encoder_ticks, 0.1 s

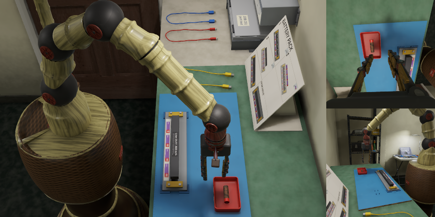R joints 19 15 31 88 0 45 -113, 580 -188 141, 1 0 -100, -100 -6 -1, 50. Torso joints 267. Camera 557 -970 1320, -11 67 -74, 99 10 -6
2266,2218,2402,3049,2053,2560,766,50,267

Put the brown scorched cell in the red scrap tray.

2265,2191,2404,3074,2052,2567,766,52,267
